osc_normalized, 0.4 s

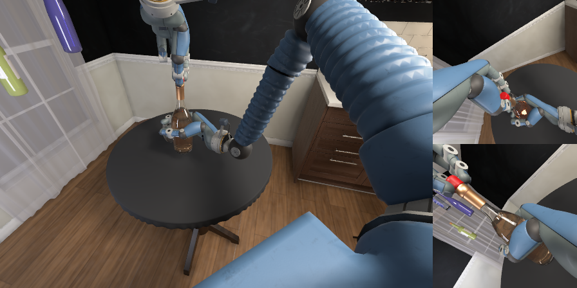R 742 -182 180, 43 90 -9, 90 -43 0, 19, tips 27 51 195, 37 107 197, 7 85 197, -22 95 193. L 706 -253 386, 3 6 -100, -91 41 0, 20, tips 27 -54 197, 41 -99 199, 11 -100 199, -19 -64 105. Camera 98 -48 615, 67 -38 -64, -50 -87 0

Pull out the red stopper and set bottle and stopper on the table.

[-0.003, -0.002, 0.003, 0.003, -0.002, 0.009, 0.94, 0.000, 0.000, 0.000, 0.000, 0.000, 0.000, 0.000, 0.000, 0.000, 0.000, 0.000, 0.000, 0.000, 0.004, 0.017, 0.000, 0.000, 0.000, 0.96, 0.011, -0.081, -0.030, -0.003, 0.040, -0.017, 0.000, 0.033, -0.013, 0.000, -0.007, -0.038]
